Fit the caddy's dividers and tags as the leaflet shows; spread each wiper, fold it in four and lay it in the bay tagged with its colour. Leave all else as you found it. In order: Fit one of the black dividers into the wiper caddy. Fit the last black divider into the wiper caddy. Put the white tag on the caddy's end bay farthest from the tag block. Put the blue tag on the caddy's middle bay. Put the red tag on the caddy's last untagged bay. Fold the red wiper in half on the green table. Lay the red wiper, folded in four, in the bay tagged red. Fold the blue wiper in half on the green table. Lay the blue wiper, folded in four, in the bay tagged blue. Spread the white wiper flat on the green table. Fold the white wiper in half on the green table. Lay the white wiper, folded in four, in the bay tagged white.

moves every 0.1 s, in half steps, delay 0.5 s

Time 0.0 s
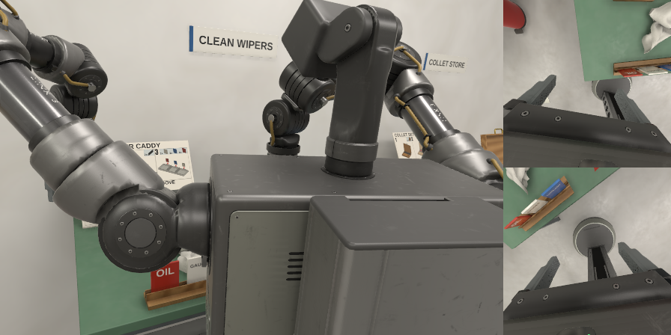C516 R515578424500600500599500513110e572497446 L406578433500600500599500513110e395489373

hold
R500496500 L500496500
R500486500e500486500 L500486500e500486500
R500472500e500472500 L502472499e500470500
R502458499e500458500 L502458499e500458500
R502448499e503452498 L502446499e502452499
R502444499e502450496 L500444500e503450498
R500450500e502452499 L500450500e502452499
R500456500e500456500 L500456500e500456500
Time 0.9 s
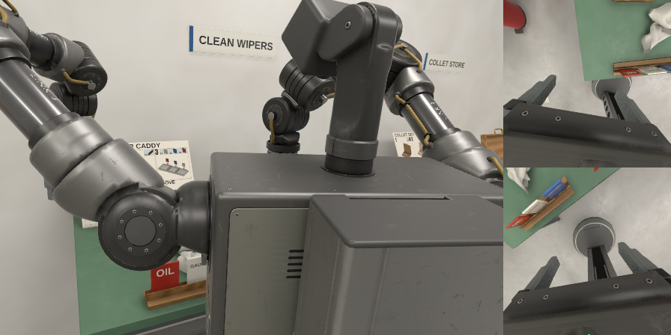C516 R515576424500600500599500513110e572496446 L405576433500600500599500513110e395488373

R500458500e500458500 L500458500e500458500
R500456500e500456500 L500456500e500458500
R500458500e500456500 L500458500e498458501
R500456500e500456500 L502456499e500456500
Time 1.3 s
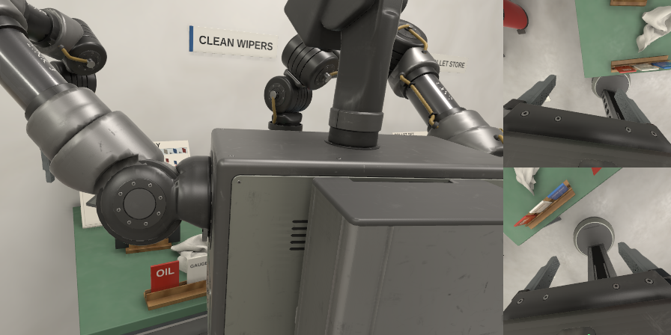C516 R515566424500600500599500513110e573486446 L406566433500600500599500513110e396479372

R500458500e498458501 L502458499e500456500
R500458500e498458501 L500458500e500456500
R502456499e500456500 L500456500e498456501
R502460499e498458501 L500460500e498458501
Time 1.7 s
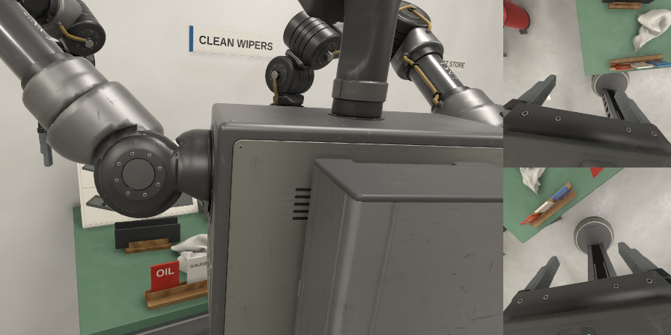C516 R515557424500600500599500513110e573477446 L406557433500600500599500513110e396470372

R500470500e496466505 L500470500e495464504
R500486500
L501496502
hold
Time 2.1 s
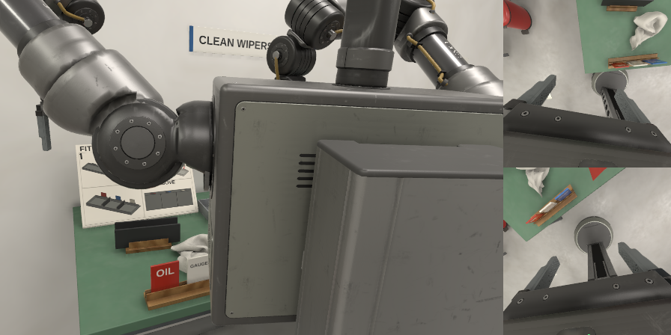C516 R515548424500600500599500513110e573468446 L406548433500600500599500513110e396461372

hold
hold
hold
B502500496
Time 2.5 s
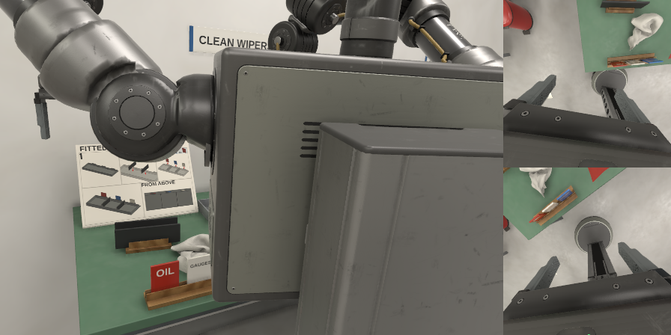C516 R515543424500600500599500513110e572461447 L406543433500600500599500513110e395454373

B505500488
B510500477
B515500467
B519499457
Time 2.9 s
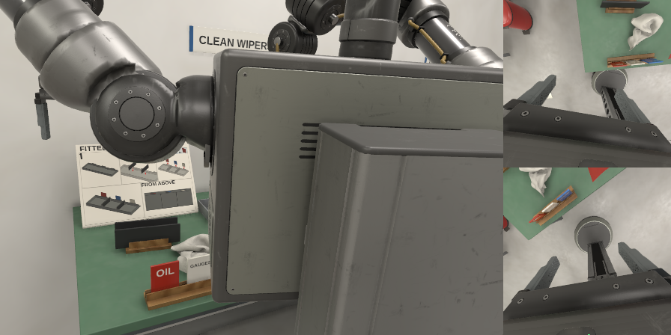C516 R515543424500600500599500513110e572462447 L406543433500600500599500513110e395454373

R505500506 L505500506 B522499448
B526499442
L504498502 B529498437
B531498430
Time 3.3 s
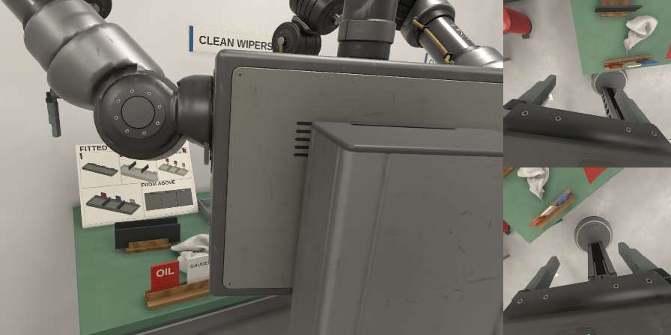C516 R518543427500600500600500509110e575462447 L409543441501600501600499509110e396454380

B532498427
B534498425
L504498499 B535497422
R503500498 B535497421
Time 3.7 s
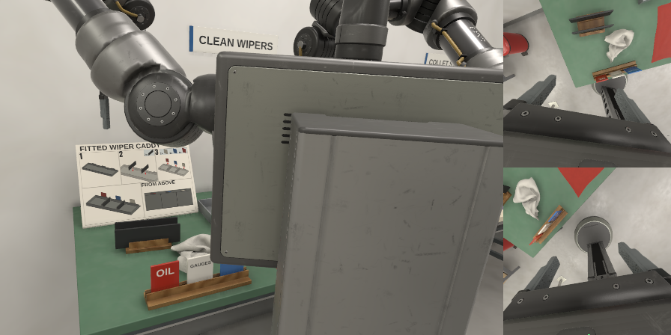C516 R531543439500600500600500492110e590462449 L426543471500600500600500492110e402454409

B534497425
B534497426
B531498431
B529498437
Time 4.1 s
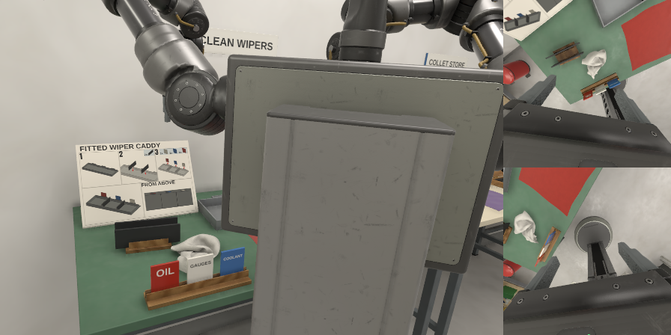C516 R552543451500600500595500469110e611462448 L457543506501600500595499470110e419454451

B526498441
B523498447
B519499457
L496498498 B516499466
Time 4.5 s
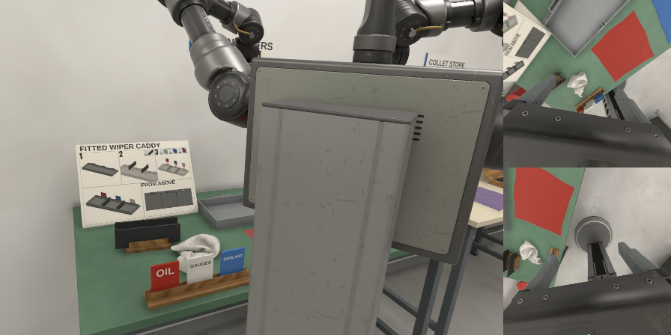C516 R576543459500600500585500448110e633462441 L497543535500600500585500448110e448454490

L493498497 B511499475
R494498499 B507499485
L492500496 B504499495
B508499507
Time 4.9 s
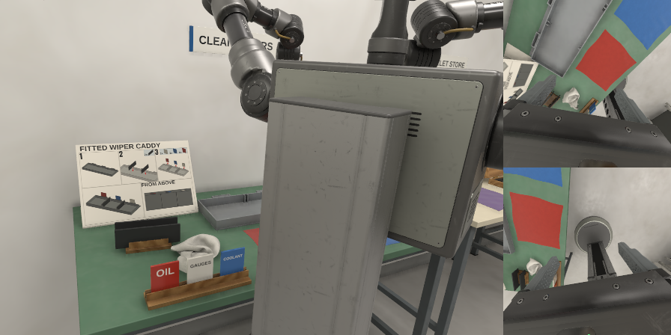C516 R595543460500600500575500434110e648462432 L530543549500600500575500434110e475454515

B518500523
R501500504 B532500541
L505504511 B543501555
B550502565
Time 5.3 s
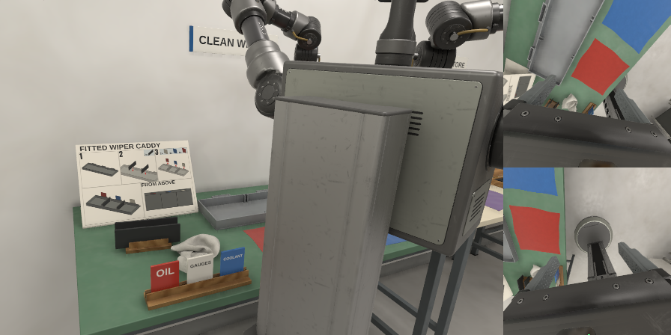C516 R602543460500600500571500429110e654462428 L543543552500600500571500429110e488454524

R501504509 L499504508 B555504574
B557504575
R492498496 B556504571
B550504564
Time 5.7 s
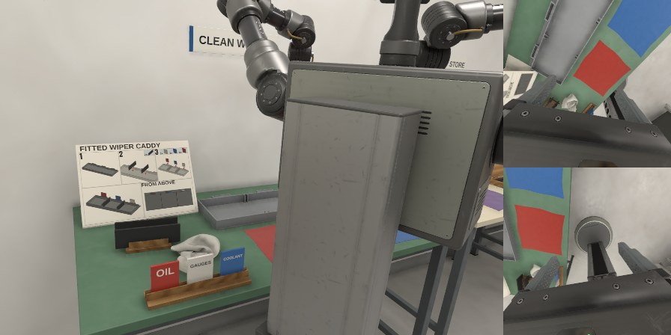C516 R603542470500600501576500435110e657462440 L537542557501600501576500435110e486454526

B543503556
B533502542
L502498496 B521502526
B509501512
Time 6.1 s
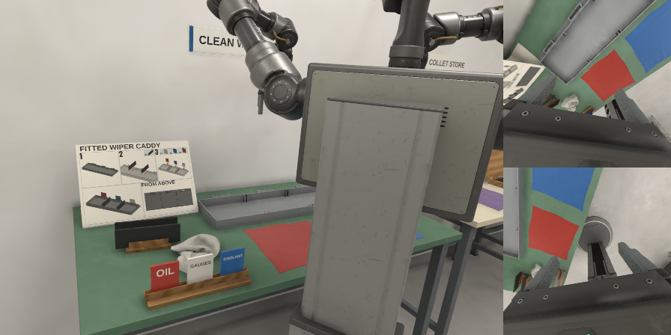C516 R603543500500600500588500452110e662462479 L520543571500600500588500452110e477454529

R502496489 L503494490 B502501503
B499501505
B499501512
B500501520
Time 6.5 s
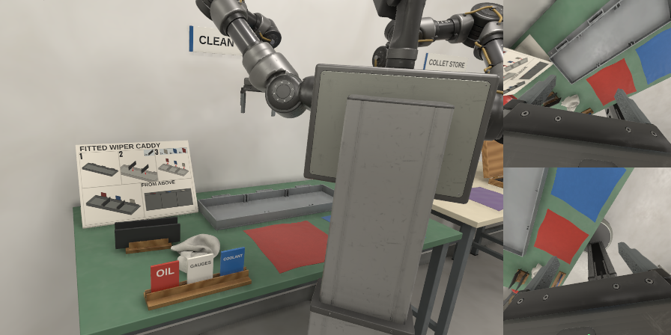C516 R599543521500600499594500466110e660462511 L506544579500600500594499466110e469454529

R496502505 L495504504 B501501526
L494502502 B500501531
R496500498 B500501536
B500501542
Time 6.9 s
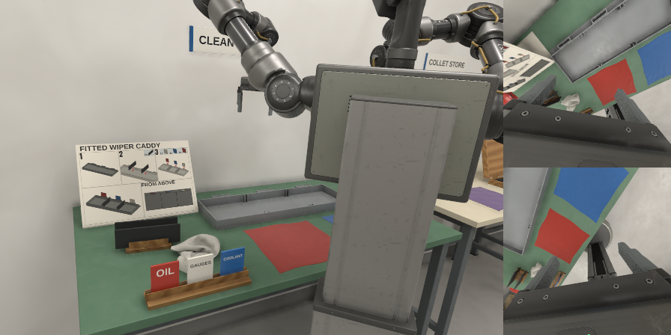C516 R598543520500600500595500468110e659462515 L503543576500600500595500468110e468454528

B500501547
L499500498 B500501551
B500501555
B500501560
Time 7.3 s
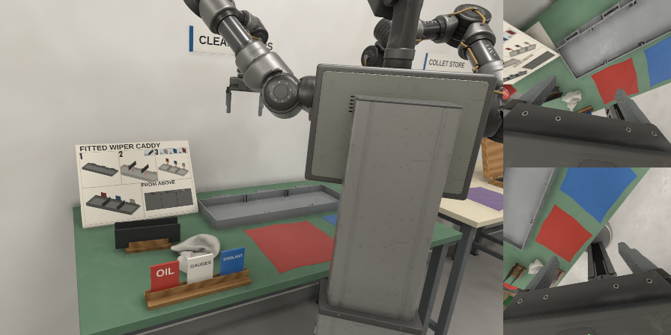C516 R591543523500600500597500476110e654462521 L492543571500600500597500476110e462454520

B500501564
B500501569
B499501571
B499501573
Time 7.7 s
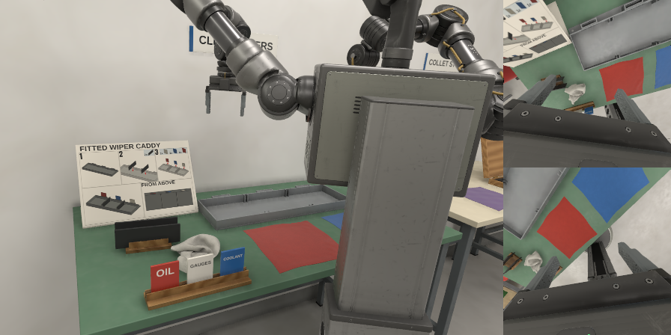C516 R579543524500600500600500491110e642462531 L475543556500600500600500491110e452454503

B500501576
B500501579
B499501581
R499500498 L500500497 B499501583
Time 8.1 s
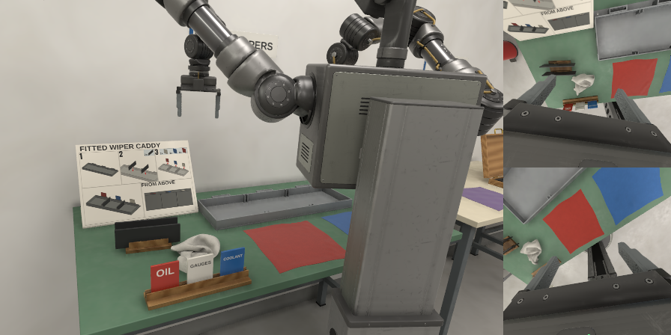C516 R563543523500600500599500511110e623462542 L454543533500600500599500511110e443454477

B500501583
B500501584
B499501584
B499501584
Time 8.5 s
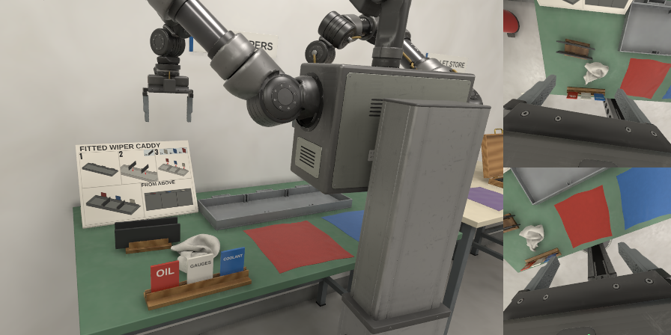C516 R545543517500600500594500534110e600462551 L436543502500600500594500534110e439454445

B499502584
B499502583
B499502582
B499502580
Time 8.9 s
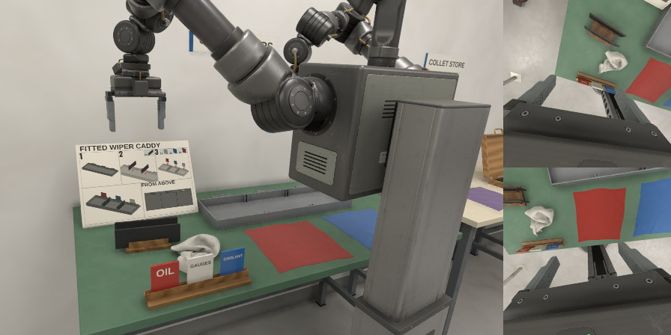C516 R527543506500600500582500557110e572462553 L426543463500600500582499557110e444454410

B499502578
L501498502 B499502576
B499502573
B499502570
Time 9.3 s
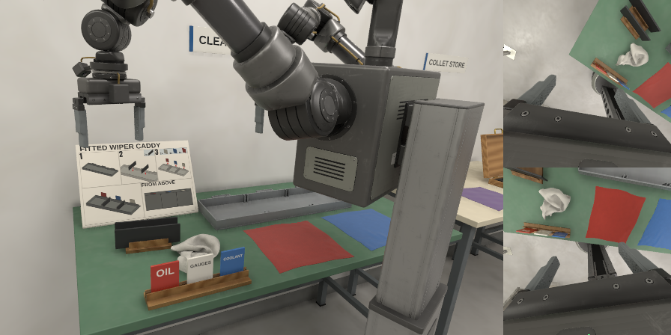C516 R513543492500600500565500576110e544462548 L427543424500600500565500576110e457454377

B499502566
B499502561
L500500503 B499502557
B500502554
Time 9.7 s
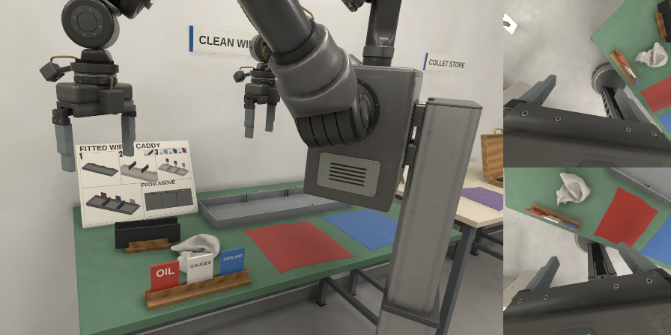C516 R504543475500600500545500589110e520462537 L436543390500600501545500589110e477454350

B500502550
B499502543
R500500503 B499502537
L501498504 B499502533
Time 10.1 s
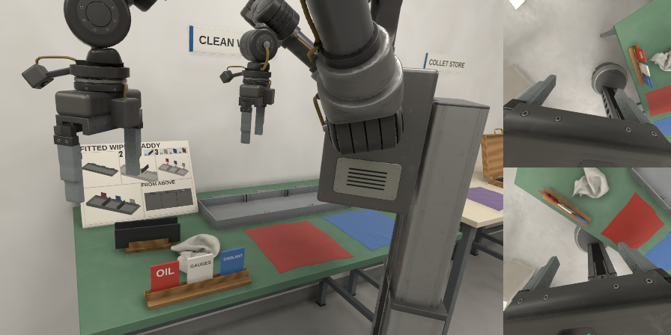C516 R500543460500600500527500596110e503462523 L449543363500600501526499596110e498454332

B498502528
B498502522
B499502518
L498500501 B499502512
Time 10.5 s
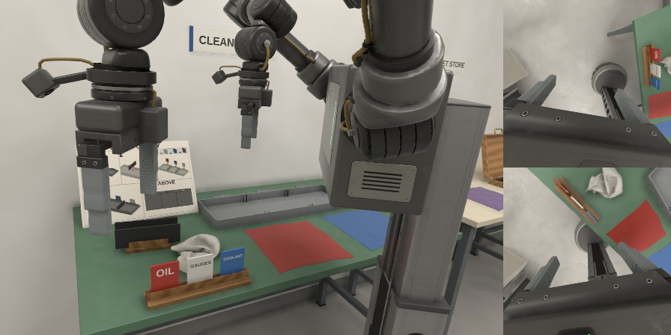C516 R498543449500600500512500599110e491462511 L462543345500600501512499599110e516454321

hold
R500500503
hold
hold
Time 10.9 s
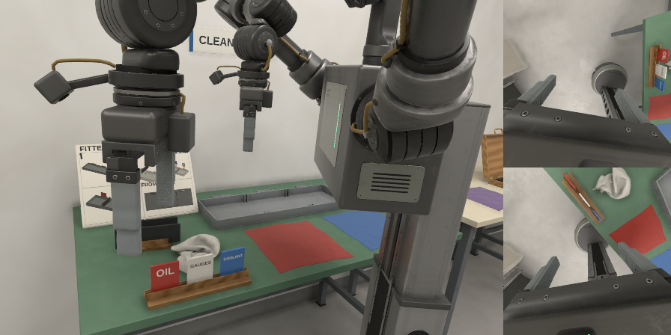C516 R498543443500600500504500600110e486462503 L471543336500600500504500600110e527454316

hold
hold
hold
hold
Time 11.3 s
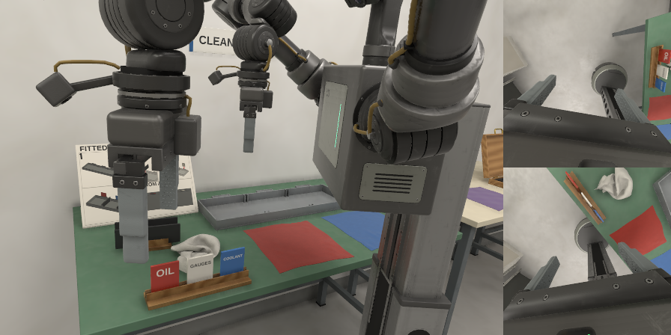C516 R498543442500600500503500600110e485462502 L472543335500600500503500600110e530454315

hold
R488512514500512500460e499498513 B500500500
R470526527500530500460e497500527
R447546546500552500460e488512545
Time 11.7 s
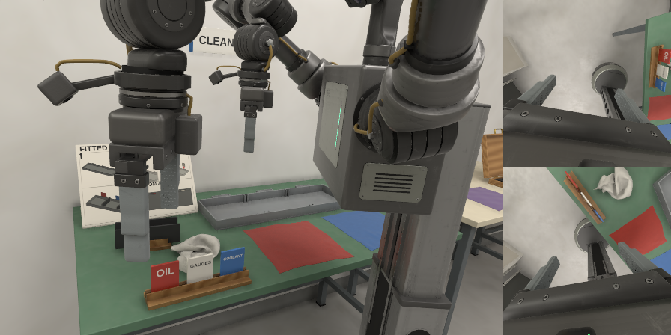C516 R498543442500600500503500600110e485462502 L472543335500600500503500600110e530454315

R429562562500568500460e482522557
R418570572500576500460e473538564
R416572575500580500460e468552565
R418574574500582500466
R418574572501582502500
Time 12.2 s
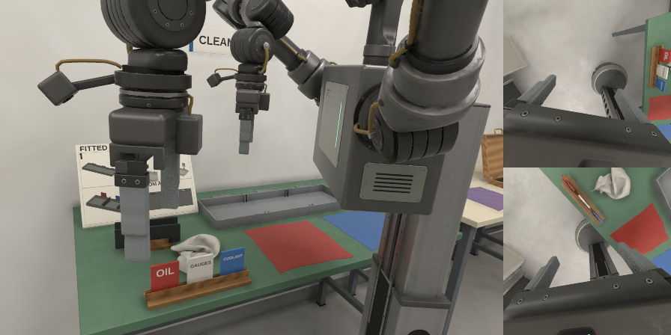C516 R495545444500600500512500599105e484462504 L472543335500600500502500600110e530454315

R417572570500580503500
R416572571500580503500
R417572573501580502500
R415572574500582500500
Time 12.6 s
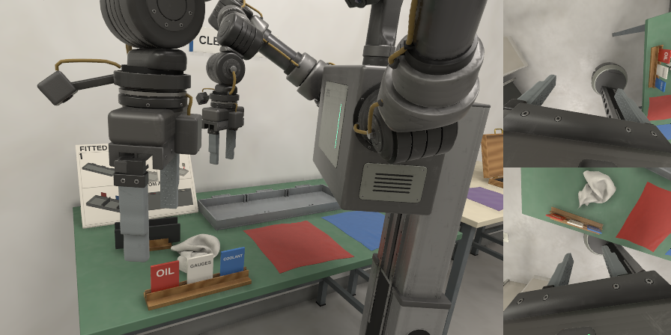C516 R480559458501600500559500581047e480469516 L472543335500600500503500600110e530454315

R417572573500582500500
R417572570501580502500
R417572570501580502500
R416572571500582503500e495556521
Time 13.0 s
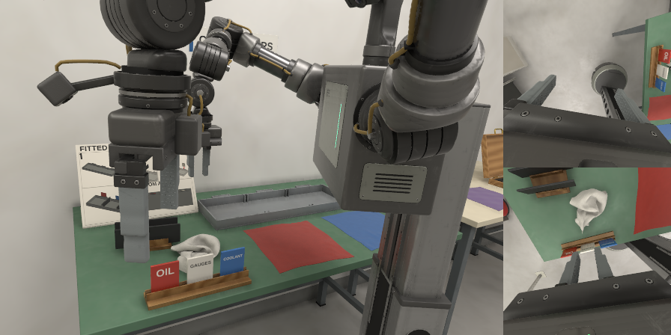C516 R464574472500600500593500536028e475483529 L472543335500600500503500600110e530454315

R416574571500582503500e493560507
R416572571501580502500
R416572571501580502500
R419568566500576503500
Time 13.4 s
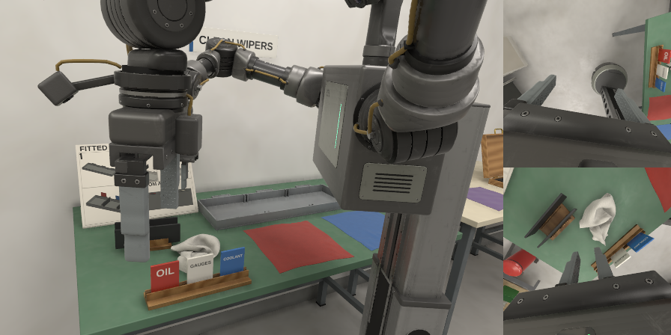C516 R447589487501600500598499479028e473496537 L472543335500600500503500600110e530454315

R436554551500562503500
R456536534500542503500
R476516515501520502500
hold
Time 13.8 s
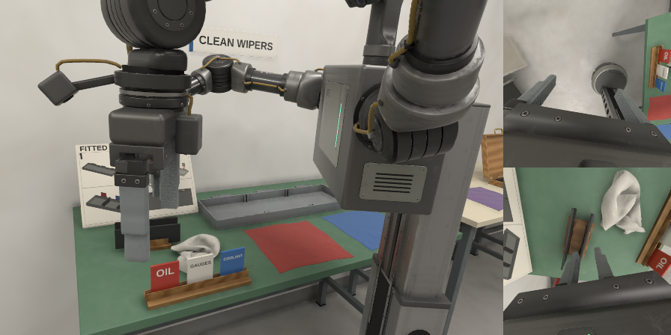C516 R430604502501600500571499429028e471509540 L472543335500600500503500600110e530454315

hold
R500498497498500501500
hold
hold
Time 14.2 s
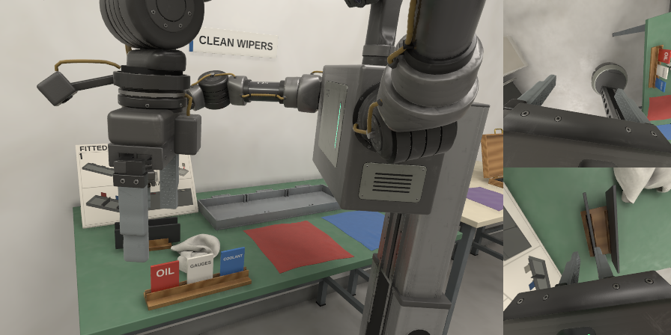C516 R417615514500600500533500406028e470521535 L472543335500600500503500600110e530454315

R505514494500498500500
R511528485
R515544477500496500500
R514552478500496500500
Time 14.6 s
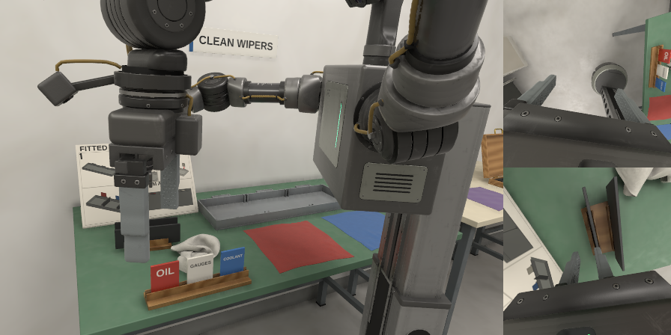C516 R416616514500600500531500405028e469522534 L472543335500600500503500600110e530454315

R511558485
R507556493500498500500
R503544498
R502530499500500500472
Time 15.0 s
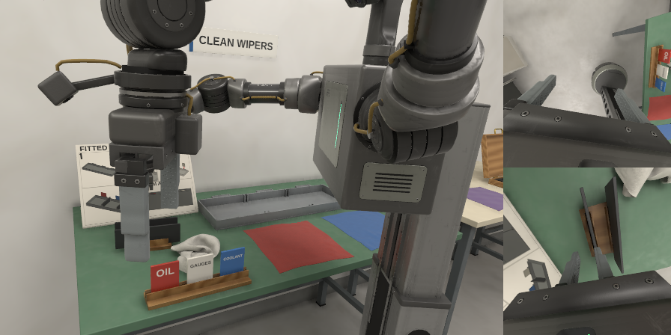C516 R417619513500600500531500405028e469523534 L472543335500600500503500600110e530454315

R500514500
R500506500
hold
R500500500
